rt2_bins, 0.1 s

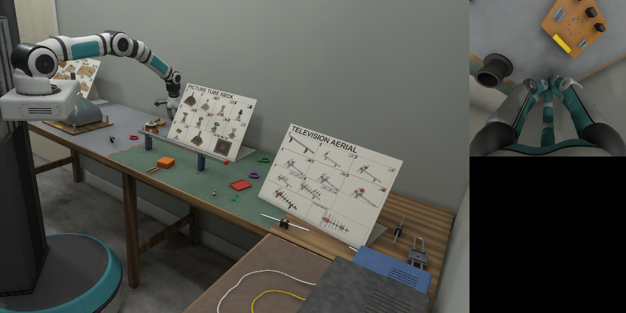R 595 526 28, 11 9 -99, 73 67 14, 8, tips 0 -7 147, 10 -3 148, 8 12 147, -8 12 147, -10 -3 148. Base. Camera 452 -1403 676, 23 89 -40, 97 -21 7

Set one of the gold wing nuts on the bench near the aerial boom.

0 129 128 129 128 128 128 255 128 128 128 128 128 128 128 128 128 128 128 128 128 128 128 128 128 128
